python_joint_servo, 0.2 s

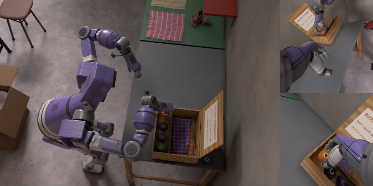R joints 132 16 -85 102 62 -83 70, 543 76 908, 0 0 -100, 96 29 0, 41, tips 15 19 124, 24 75 125, 6 74 125, -10 44 55. L joints 120 115 -59 140 118 -68 -10, 317 302 950, 0 0 -100, -79 61 0, 49, tips 15 -14 124, 24 -79 126, 6 -79 125, -10 -40 66. Torso joints 269. Base. Camera 513 -744 2583, -7 49 -87, 99 13 -1
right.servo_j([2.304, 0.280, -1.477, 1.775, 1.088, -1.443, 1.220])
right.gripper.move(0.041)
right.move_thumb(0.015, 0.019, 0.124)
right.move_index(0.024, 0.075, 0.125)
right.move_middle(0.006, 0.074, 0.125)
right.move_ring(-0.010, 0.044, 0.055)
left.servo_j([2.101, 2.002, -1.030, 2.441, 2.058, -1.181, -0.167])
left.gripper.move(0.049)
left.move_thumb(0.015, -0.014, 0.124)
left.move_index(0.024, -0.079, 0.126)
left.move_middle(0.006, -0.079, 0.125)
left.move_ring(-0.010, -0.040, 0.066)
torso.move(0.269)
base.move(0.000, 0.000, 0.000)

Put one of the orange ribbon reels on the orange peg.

right.servo_j([2.293, 0.281, -1.483, 1.779, 1.075, -1.438, 1.226])
right.gripper.move(0.026)
right.move_thumb(0.016, 0.033, 0.122)
right.move_index(0.023, 0.067, 0.124)
right.move_middle(0.007, 0.068, 0.124)
left.gripper.move(0.050)
left.move_thumb(0.015, -0.015, 0.124)
left.move_middle(0.006, -0.078, 0.125)
